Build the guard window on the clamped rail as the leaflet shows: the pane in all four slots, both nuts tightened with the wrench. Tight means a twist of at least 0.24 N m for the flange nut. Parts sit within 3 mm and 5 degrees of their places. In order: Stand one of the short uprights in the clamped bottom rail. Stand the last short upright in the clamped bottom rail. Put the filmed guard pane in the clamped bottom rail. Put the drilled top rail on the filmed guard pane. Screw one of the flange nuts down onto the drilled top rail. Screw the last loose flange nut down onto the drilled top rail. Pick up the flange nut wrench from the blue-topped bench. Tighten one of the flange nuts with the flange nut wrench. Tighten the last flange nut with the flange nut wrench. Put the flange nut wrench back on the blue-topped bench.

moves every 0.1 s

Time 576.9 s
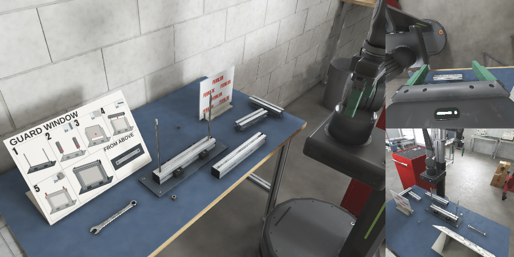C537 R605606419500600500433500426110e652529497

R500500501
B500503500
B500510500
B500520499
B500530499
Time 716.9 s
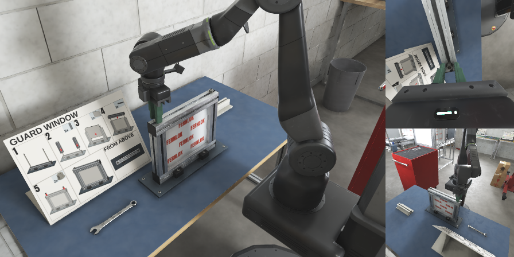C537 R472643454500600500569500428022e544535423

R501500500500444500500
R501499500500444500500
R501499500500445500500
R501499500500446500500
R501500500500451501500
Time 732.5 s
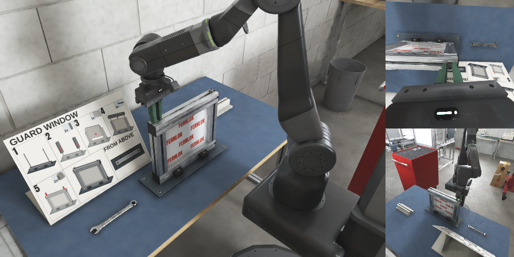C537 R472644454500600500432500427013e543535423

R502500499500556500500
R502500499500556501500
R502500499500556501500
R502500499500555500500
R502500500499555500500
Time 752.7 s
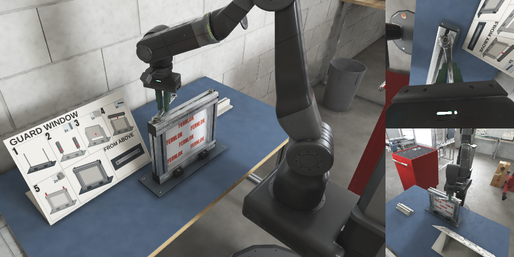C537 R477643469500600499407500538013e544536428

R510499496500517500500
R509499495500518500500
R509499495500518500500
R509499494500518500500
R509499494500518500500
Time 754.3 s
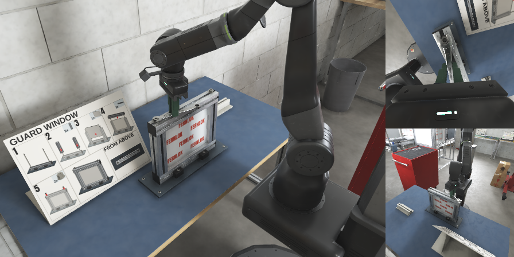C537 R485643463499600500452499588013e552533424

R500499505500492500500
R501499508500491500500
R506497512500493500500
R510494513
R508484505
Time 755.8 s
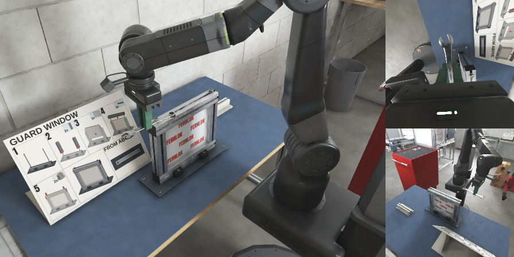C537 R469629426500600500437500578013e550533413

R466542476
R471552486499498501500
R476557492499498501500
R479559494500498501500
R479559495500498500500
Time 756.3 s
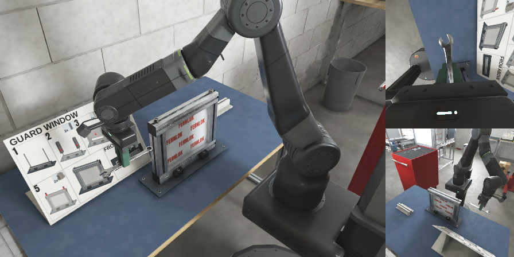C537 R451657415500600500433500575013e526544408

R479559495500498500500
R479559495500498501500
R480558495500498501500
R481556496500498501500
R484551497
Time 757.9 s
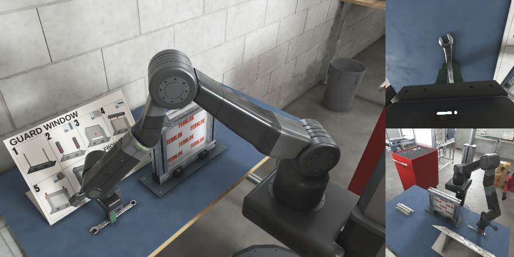C537 R435712411500600500430500571013e490579402

R502499500500500500527
hold
hold
hold
hold
hold
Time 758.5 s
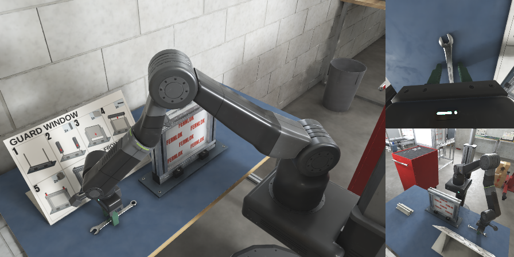C537 R435712411500600500430500571040e490579402

R501493500
R501483500
R502470499500500500540
R503459498
R505451495
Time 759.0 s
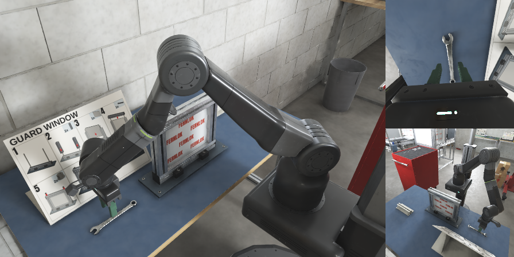C537 R436700411500600500430500571040e496571403

R509448492
R511450491
R510455492
R507464494
R506475495
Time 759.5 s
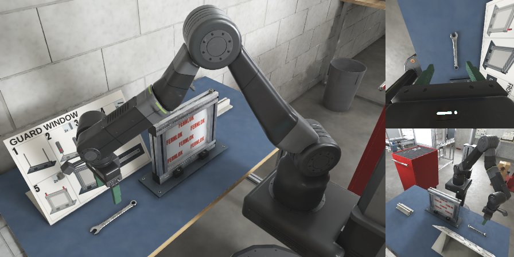C537 R440676407500600500430500571080e510556402

R504485497
hold
hold
hold
hold
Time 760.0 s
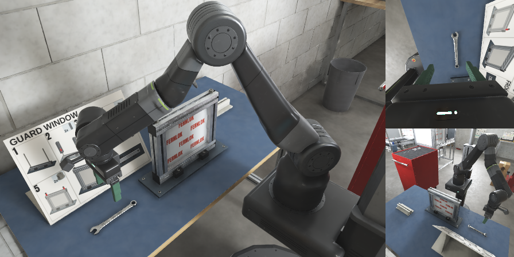C537 R441672406500600500430500571080e512554402

hold
hold
R501499500
hold
hold
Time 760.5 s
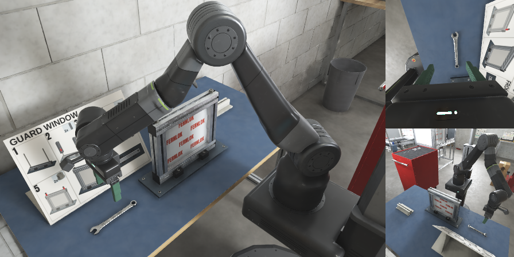C537 R441672406500600500430500571080e512554402

done
